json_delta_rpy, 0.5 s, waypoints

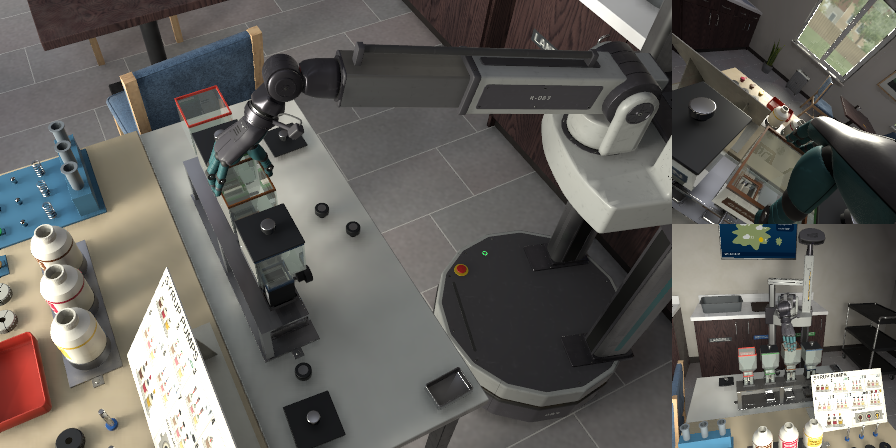R 839 76 375, -1 4 -100, 96 29 0, 93, tips 14 -6 123, 21 103 119, 4 103 123, -12 104 119, -28 97 101. Base. Camera 777 912 1322, -9 -59 -80, -99 15 -1

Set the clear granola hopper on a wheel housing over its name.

{"arm": {"position": {"x": -1.8, "y": -0.9, "z": -16.6}, "rotation": {"roll": 0.7, "pitch": -0.2, "yaw": -0.8}, "grip": 0.86, "thumb": {"thumb_x": 3.0, "thumb_y": 49.0, "thumb_z": -5.0}, "index": {"index_x": -0.9, "index_y": -27.4, "index_z": 4.3}, "middle": {"middle_x": 0.9, "middle_y": -11.1, "middle_z": 1.0}, "ring": {"ring_x": 0.0, "ring_y": -8.0, "ring_z": 2.0}, "little": {"little_x": 0.2, "little_y": 0.2, "little_z": 0.4}}, "base": {"forward": -0.2, "left": 0.4, "turn_left": 0.0}}
